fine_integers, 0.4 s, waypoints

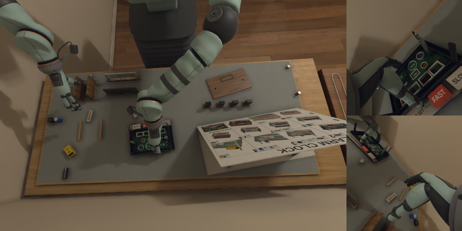R 465 -322 139, 0 0 -100, 100 9 0, 81, tips 13 -10 103, 18 89 104, 3 90 105. L 626 -52 29, -6 0 -100, -100 -6 6, 81, tips 16 13 101, 18 -94 102, 4 -93 103. Base. Camera 713 43 682, -27 -3 -96, 5 100 -5
46499,-32213,13868,-21191,-23145,35,8060,1262,-1039,10328,1782,8900,10427,341,8963,10528,62635,-5155,2861,22566,-21253,-594,8060,1584,1348,10126,1812,-9370,10200,356,-9339,10334,0,0,0

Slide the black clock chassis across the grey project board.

46502,-32125,13907,-21204,-23157,46,8060,1258,-1031,10331,1785,8896,10429,337,8960,10529,58365,-1092,2735,21905,-21956,-612,7950,987,838,10228,1792,-8468,10509,340,-8935,10422,-12,1,0
